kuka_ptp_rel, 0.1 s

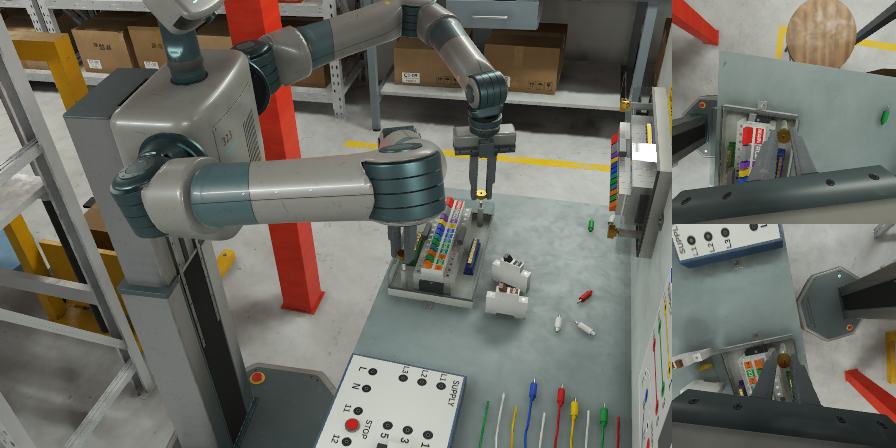R joints 103 10 -111 120 -88 67 -137, 430 29 101, -1 0 -100, -90 43 1, 22. L joints 96 48 -105 109 -90 79 162, 574 265 99, 0 0 -100, 98 20 0, 22. Torso joints 770. Base. Camera 623 -989 977, -25 76 -61, 97 24 -9

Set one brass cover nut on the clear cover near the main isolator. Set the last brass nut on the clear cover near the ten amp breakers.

R: GRIP(11.4)
L: PTP_REL {A1 -0.02, A2 -0.12, A3 0.03, A4 0.01, A5 -0.01, A6 0.00, A7 0.13}
L: GRIP(10.7)
